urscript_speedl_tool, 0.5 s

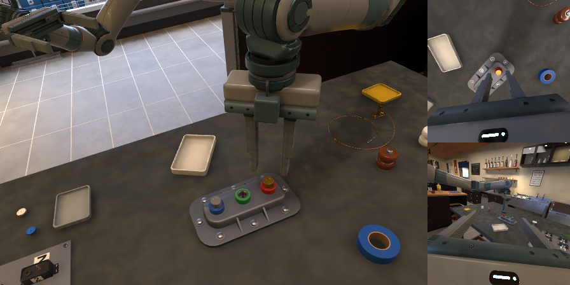R -363 220 691, 86 7 -50, -51 3 -86, 128. L 55 371 362, -1 100 -1, 95 1 -31, 41. Camera 465, -7 65 76, 99 11 0

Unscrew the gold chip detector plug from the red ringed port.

speedl(in_tool([0.000, -0.001, 0.000, 0.00, 0.00, 0.00]), a=5) # right
rq_move(0) # right
speedl(in_tool([0.001, 0.000, 0.000, 0.00, 0.01, 0.01]), a=5) # left
rq_move(173) # left
